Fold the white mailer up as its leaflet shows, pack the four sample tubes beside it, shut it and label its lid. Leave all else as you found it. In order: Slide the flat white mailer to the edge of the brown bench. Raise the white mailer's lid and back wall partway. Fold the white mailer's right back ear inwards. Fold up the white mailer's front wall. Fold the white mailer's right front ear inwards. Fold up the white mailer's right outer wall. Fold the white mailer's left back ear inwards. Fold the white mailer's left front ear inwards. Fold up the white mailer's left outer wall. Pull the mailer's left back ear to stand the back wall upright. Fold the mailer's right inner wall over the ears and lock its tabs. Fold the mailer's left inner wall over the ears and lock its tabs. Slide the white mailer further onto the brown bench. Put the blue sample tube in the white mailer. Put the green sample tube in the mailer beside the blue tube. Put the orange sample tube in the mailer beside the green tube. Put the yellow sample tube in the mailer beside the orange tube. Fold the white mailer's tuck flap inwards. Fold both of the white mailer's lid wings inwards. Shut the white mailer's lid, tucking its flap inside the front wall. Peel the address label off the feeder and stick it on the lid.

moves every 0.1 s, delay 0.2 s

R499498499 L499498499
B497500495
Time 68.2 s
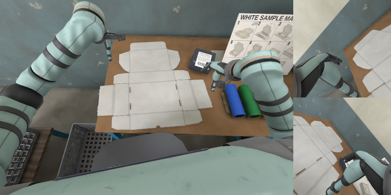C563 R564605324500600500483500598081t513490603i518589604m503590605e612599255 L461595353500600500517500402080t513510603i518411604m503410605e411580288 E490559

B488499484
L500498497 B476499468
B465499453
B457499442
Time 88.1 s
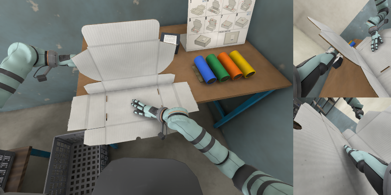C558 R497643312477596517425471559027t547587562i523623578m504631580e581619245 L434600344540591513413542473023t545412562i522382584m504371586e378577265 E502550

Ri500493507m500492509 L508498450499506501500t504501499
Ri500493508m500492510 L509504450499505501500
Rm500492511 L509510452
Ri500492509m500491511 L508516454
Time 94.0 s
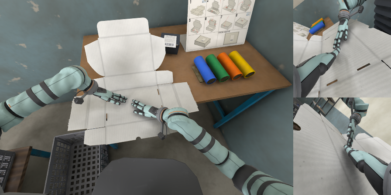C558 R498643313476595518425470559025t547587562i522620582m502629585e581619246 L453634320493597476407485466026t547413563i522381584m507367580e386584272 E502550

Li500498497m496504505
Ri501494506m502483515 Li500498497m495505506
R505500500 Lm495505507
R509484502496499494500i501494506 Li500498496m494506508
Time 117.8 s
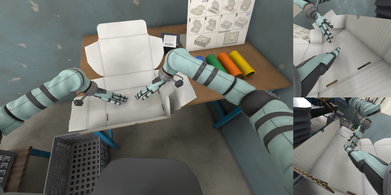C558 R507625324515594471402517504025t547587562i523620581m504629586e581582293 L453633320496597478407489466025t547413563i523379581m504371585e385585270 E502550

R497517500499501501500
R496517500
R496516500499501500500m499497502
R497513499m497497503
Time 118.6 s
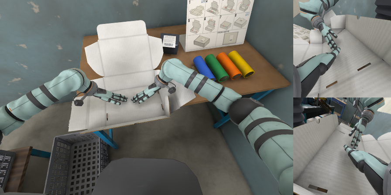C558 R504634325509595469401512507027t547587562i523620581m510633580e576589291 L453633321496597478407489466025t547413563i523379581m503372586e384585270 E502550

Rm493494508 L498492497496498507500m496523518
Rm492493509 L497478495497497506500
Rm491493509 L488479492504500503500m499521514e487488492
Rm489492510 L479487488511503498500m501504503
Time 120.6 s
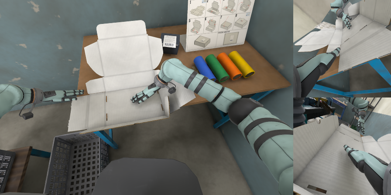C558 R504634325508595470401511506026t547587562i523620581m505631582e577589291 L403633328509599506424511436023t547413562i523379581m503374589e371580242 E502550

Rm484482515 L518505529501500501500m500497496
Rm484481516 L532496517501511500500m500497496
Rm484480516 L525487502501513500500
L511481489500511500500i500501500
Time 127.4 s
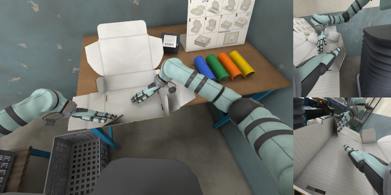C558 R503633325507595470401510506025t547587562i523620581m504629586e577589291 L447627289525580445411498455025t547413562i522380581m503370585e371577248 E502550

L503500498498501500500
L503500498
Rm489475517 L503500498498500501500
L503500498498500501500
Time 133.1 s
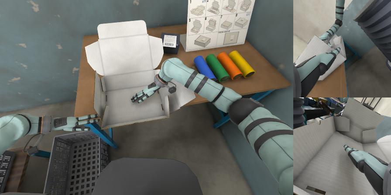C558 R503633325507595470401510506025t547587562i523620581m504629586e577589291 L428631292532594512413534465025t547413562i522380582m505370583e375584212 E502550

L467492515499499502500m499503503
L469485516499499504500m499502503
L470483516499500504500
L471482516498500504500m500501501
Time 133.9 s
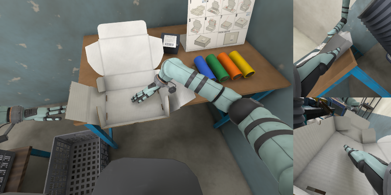C558 R503633325507595470401510506025t547587562i523620581m504629586e577589291 L399624305528595511411530464024t547413562i522380582m504371586e369575224 E502550

L493473526498500506500
L493473526498500506500
L494474525498499506500
L497483515
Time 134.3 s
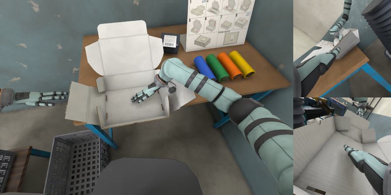C558 R503633325507595470401510506025t547587562i523620581m504629586e577589291 L395613316519598507409521464024t547413562i522380582m504371585e366567236 E502550

hold
hold
hold
hold
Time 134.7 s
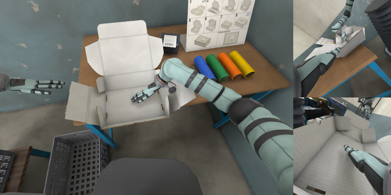C558 R503633325507595470401510506025t547587562i523620581m504629586e577589291 L394608320516598507409518463024t547413562i522380582m504371585e366564239 E502550

Rm489476518 L501499501t508506503i499504504m500502502
Lt519527517i498513513m500511510
Lt512553532i496520517m500520515
Lt485574539i496526518m500532517
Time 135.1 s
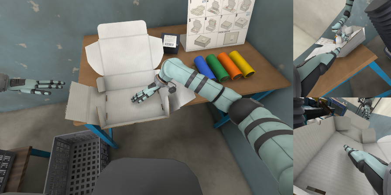C558 R503633325507595470401510506025t547587562i523620581m504629585e577589291 L394609320516598507409518463030t559425570i521386589m504377591e366564239 E502550

Lt452576528m500527511
Li499513506m500519505
Rm489475519 Lt468529500m500509501
Lt487512497
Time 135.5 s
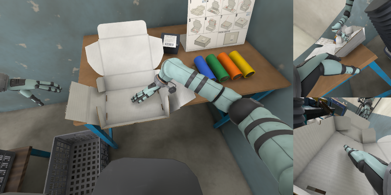C558 R503633325508595470401510506025t547587562i523620581m504629585e577589291 L394609320516598507409518463080t522503606i518410604m504408605e366564239 E502550

Lt494505498
hold
hold
hold
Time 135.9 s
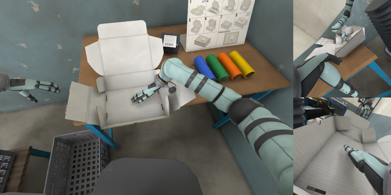C558 R503633325507595470401510506025t547587562i523620581m504629585e577589291 L394609320516598507409518463080t513510603i518411604m504410605e366564239 E502550

L513487506499502503500t500490501i500509501m499506500
Rm488475518 L526475513498504506500t500485501i500515501m499511500
L530471515497505506500t500484501i500515501m500513500
L531473515498505506500t500486500i500513500m500513500
Rm488475518 L539483515498504505500t500486500i500513500m500513500
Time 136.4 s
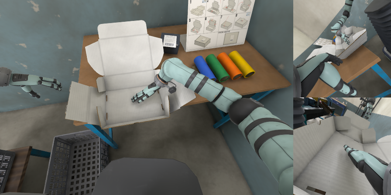C558 R504633325507595470401510506025t547587562i523620581m504629586e577589291 L401602323511599504407512466068t513500604i518422605m503417605e366559247 E502550

L547493515498504505500t500494500i500507500m500512500
L551497516499505504500t500494500i500505500m500511500
L550498516500505503500t500497500i500503500m500504500
L544502516500503502500t500501500i500501500m500499500
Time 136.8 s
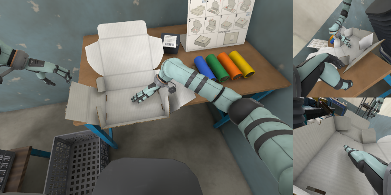C558 R503633325507595470401510506025t547587562i523620581m504629586e577589291 L421596331502600500404502474040t513487604i518435605m503434605e370560261 E502550

L537505517500502500500t500493499i500506499m500501500
L534507517500502499500t500499500i500501500
L531507516501502500500t500494500i500504500
L520503510t501485497i500509498m500506499
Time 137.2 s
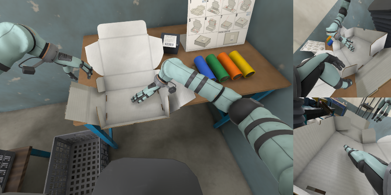C558 R503633325507595470401510506025t547587562i523620581m504629586e577589290 L436598337500600500403500478034t513484604i518438605m503435605e379565274 E502550

Lt500498500i500501500m500501500
L501499500t500504501i500497501
Lm500498501
hold
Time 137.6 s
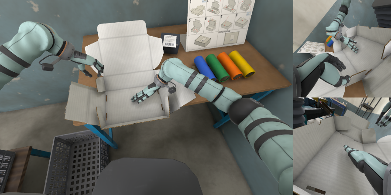C558 R503633325507595470401510506025t547587562i523620581m504629586e577589290 L443599340500600500402500479022t513476603i518443604m503439604e381567278 E502550

hold
L500513501t500493500i500506500m500505500
L500527501
Rm489475517 L500533501i500507500m500505500
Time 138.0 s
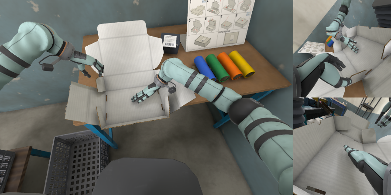C558 R503633325507595470401510506025t547587562i523620581m504629586e577589290 L443600340500600501402500479032t513483605i518438606m503438605e382568277 E502550

L501530501t500495500i500507500m500505500
L501517500500500500500t500495500i500506500m500505500
L502505499t500495500i500507500m500505500
Rm489474518 L502499499500499500500t500495500i500507500m500505500
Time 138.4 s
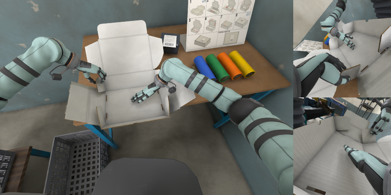C558 R503633325507595470401510506025t547587562i523620581m504629585e577589290 L443613340500600500402500479017t513475605i518447606m503444605e383575276 E502550

L502499499t500495500i500507500m500505500
Lt499494500i500507499m500505500
L502499500500499500500t499494500m500505500
Lt500498499i500503499m500505500
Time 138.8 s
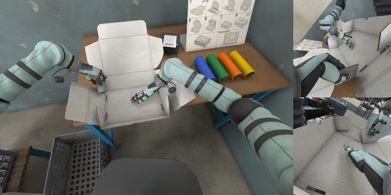C558 R503633325507595470401510506025t547587562i523620581m504629585e577589290 L444614340500600500402500478003t513469605i518455606m503451605e383575276 E502550

Rm489473519 L502499499500499500500t500499499m500505500
L502499499t501491497i499505498m500502499
L502500497500499500500t502479492i498512495m500504497
L504501489500497500500t504469486i498518492m501507495
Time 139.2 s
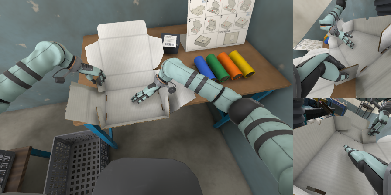C558 R503633325507595470401510506025t547587562i523620581m504629585e577589290 L444614340500600500403501477001t512469605i518457606m503454606e383575275 E502550

L506504481500496500500t505468484i498520490m501509495
Rm488473520 L508507478i499521489
L508510479
L508513481499500500500
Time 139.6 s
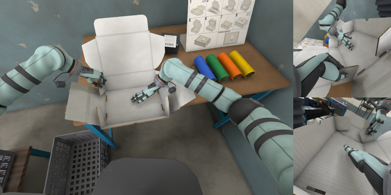C558 R503633325507595470401510506025t547587562i523620581m504629585e577589290 L446616333500600501404501472000t512466605i518457606m504454605e380575270 E502550

Rm488474519 L506516483
L504518489
Rm488475518 L502518496
L501512500
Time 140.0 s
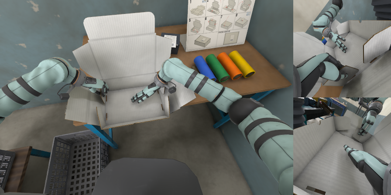C558 R503633325507595470401509506025t547587562i523620581m504629586e577589290 L448621327500600501404500472000t511465605i518457606m504455604e379579266 E502550

L500509500
hold
Rm490475518
R503507500
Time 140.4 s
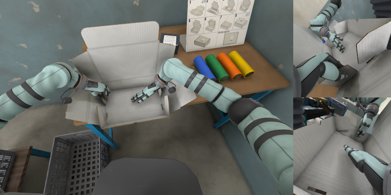C558 R503633325507595470401510506025t547587562i523620581m503629586e577589291 L448623327501600501404501472000t511466605i518457606m504455604e379580267 E502550

R502492501
R503477502499501493500
R517470501505500497500m493478514
R531469499511497502500m499491505
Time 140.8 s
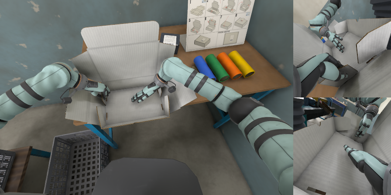C558 R503629325510595470401512506019t547587562i523620581m497618595e578586293 L449623327501600501404501472000t511466605i518457606m504455604e379579266 E502550

R538470498513496505500m506513492
R539471499513496506500m507520487
R539472499513496506500m508518487
R540474497512498507500m506510493
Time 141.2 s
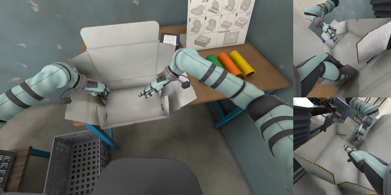C558 R516616325506599486400506504016t547587562i523620581m496610601e595582287 L448623326501600501404501472000t511466605i518458606m504455604e379579266 E502550

R542477493507504508500m504508492e538498467
R544481489503509509500
R545483488501510510500
R545483488500511510500
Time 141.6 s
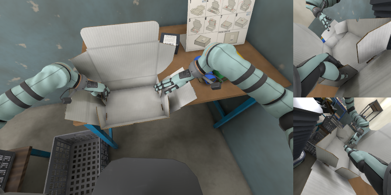C558 R536605323492600502401492509024t547587562i523620581m503627588e612581272 L448623326501600501404501472000t511466605i518458605m504455604e379579266 E502550

R545483488501512510500
R541485488501511509500e523494455
R525490492500506505500
R508496498
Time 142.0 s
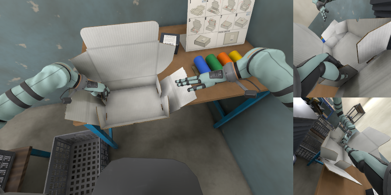C558 R553599318480598506405479523024t547587562i523620581m503626589e625577252 L448623326501600501404501472000t511466605i518458605m504455604e379579266 E502550

hold
hold
Rm500504495
Rt509493504i499496505m500500499
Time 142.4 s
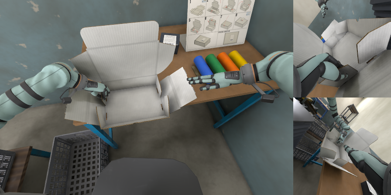C558 R557597317477597506406476526024t547587562i523620581m503626589e625577250 L448623326501600501404501472000t511466605i518458605m504455604e379579266 E502550

Rt519472518i497487513m500494505
Rt512447532i496480517m500480513
Rt484427539i496474518m500469514
Rt452424527m500470509
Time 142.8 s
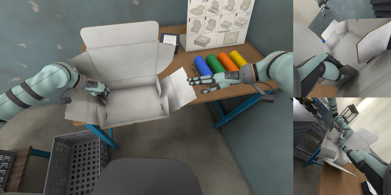C558 R557597317477597506406476526036t563566577i520610592m503620596e625577250 L448623326500600501404501472000t511466605i518458605m504455604e379579266 E502550

Rt456451513i499487506
Rt468471500
Rt487488497
R502502500500501501500t493493498
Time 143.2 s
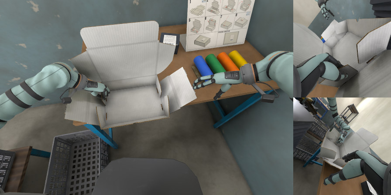C558 R557597317477597506406476526081t517494605i518587605m503590605e625577250 L448623326500600501404501472000t511466605i518458605m504455604e379579266 E502550

R514515501500504501500i500503499
R523529502500507501500
R514539501502505506500
R497540499504502511500
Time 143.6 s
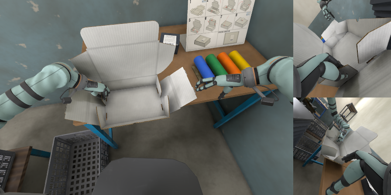C558 R562604317476597508408475531081t513489603i518587605m503590605e626580245 L448623326501600501404501472000t511466605i518458605m504455604e379579266 E502550

R479522497505501514500
R467500494506501514500
R461485490505503512500
R458479487503505508500e488516492
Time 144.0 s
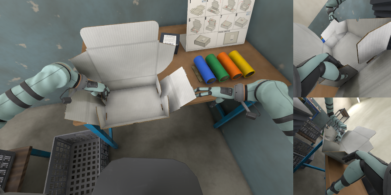C558 R555614316458589515416455531081t513489603i518588604m503590605e618595238 L448623326500600501404501472000t511466605i518458605m504456604e379579266 E502550

R456484485502506504500
R454492483501508502500
R453499481501511502500e477524489
R457502481501512502500e466532484
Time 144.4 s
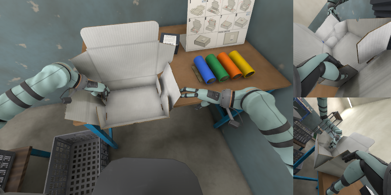C558 R533608309453585524424448539081t513489603i517588605m503590605e613601235 L448623326500600501404501472000t511466605i518458605m504456604e379579266 E502550

R473500488501508502500e475522488
Ri502503499e491507496
hold
Ri503504499
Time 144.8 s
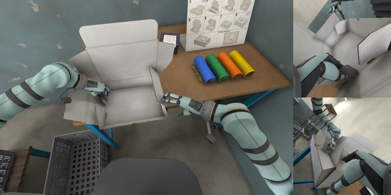C558 R524608305453583530430445546081t513489603i516587605m503590605e603610230 L448623326500600501404501472000t511466605i518458605m504456604e379579266 E502550

R498501500499500499500i503504499
R494503498494502502500i503504499
R491506495490504506500i503503499
R489507493488506508500
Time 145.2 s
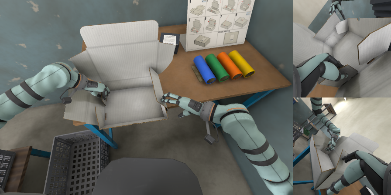C558 R522608304452583527432445549081t513489603i517589604m503590605e602611230 L448623326500600501404501472000t511466605i518458605m504456604e379579266 E502550

R488507493488506508500i503502499
R488506495492507505500
R489506498497509503500i504501500
R489507499499510502500i503500500m501500501
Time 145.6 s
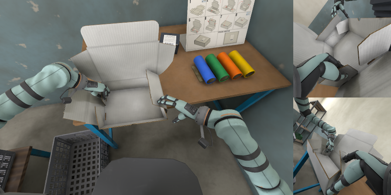C558 R517610301444580522447445565081t513489603i518591603m503589605e594615224 L448623326500600501404501472000t511466605i518458605m504456604e379579266 E502550

R489507500500509501500
Ri500498501m501500501
R497503501
Ri499498501
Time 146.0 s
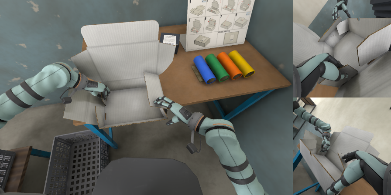C558 R514612301444578528456443570081t513489603i520591603m503591605e584619217 L448623327501600501404501472000t511466605i518458605m504455604e379579267 E502550

Ri499498501m501498501
R498503503500500498500t500503501i498496502m501496501
R494506513504500494500t500505501i498494501m501494500e489504509
R491509523507500490500i498495501m500495500
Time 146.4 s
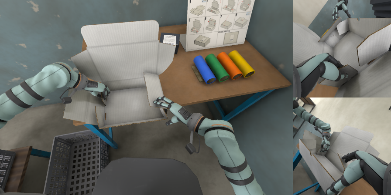C558 R514612302445578530456443569081t513490604i519589604m504589605e583620217 L448623327500600501404501472000t511466605i518458605m504455604e379579267 E502550

R491511521503500486500t500502501i499496501m500499500
R494511513497499483500t500506502i499494502m500499501
R499509505493498483500t500509503i500492502m500498501
R502507501491496483500t499508502i500494501
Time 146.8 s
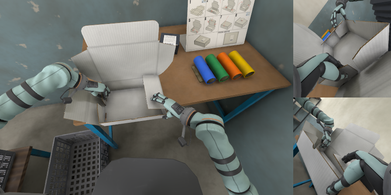C558 R511615309459585533446448567080t513493604i518584605m504587605e578622225 L448623327501600501404501472000t511466605i518458605m504455604e379580267 E502550

R503505500491492485500t499504501
R503504501493488487500t499502500m500497500
R504502503495486489500t499502500i500497500m500496500e515490534
R505502505496484491500t499504500i500497500e515488532
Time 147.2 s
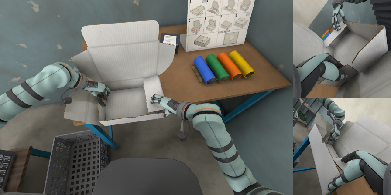C558 R513617308476595518428470563071t514500606i518580606m503587605e581620239 L448623327501600501404501472000t511466605i518458605m504455604e379579266 E502550

R504502506498482495500t499505501i500495501m500495501e516488525
R503502507500482500500t499502500i500497500
R502502508501482503500t498501500i500498500m500497500
R501502509501482504500m500499500
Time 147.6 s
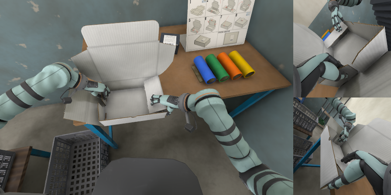C558 R514618310478597512414475545068t514501606i518578606m503585606e587615249 L448623327501600501404501472000t511466605i518458605m504455604e379579266 E502550

R500501508502483507500t500497500i500501500
R497501507502485510500t500492498i500507499m500501500
R496500507502487511500i500509499e494502503
R497499505502492507500i500508499
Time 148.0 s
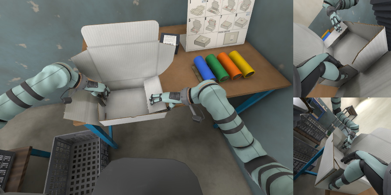C558 R513618313463593507409463519073t513498605i518582606m503584605e590613254 L448623326501600501404501472000t511466605i518458605m504455604e379579266 E502550

R499499501501497503500i500502500
R500500500t500499500i500498500
hold
Ri500498500
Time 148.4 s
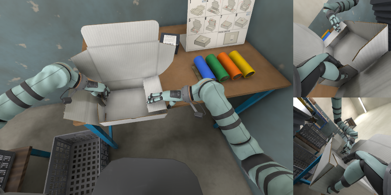C558 R512618314458591506410458514078t513494604i518585605m503585605e588613254 L448623326501600501404501472000t511466605i518458605m504455604e379579266 E502550

L500499500500500500500
hold
L500501500
hold
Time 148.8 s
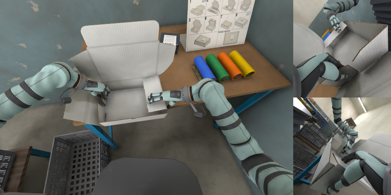C558 R512618313458591506410458514078t513494604i518584605m504585605e589613253 L449623326501600501404501472000t511466605i518457606m504455604e379579265 E502550

hold
R500500501501497502500 L500506500499500500500
R500500503501495504500 L499511499498500501500
Rm500499500 L499511499
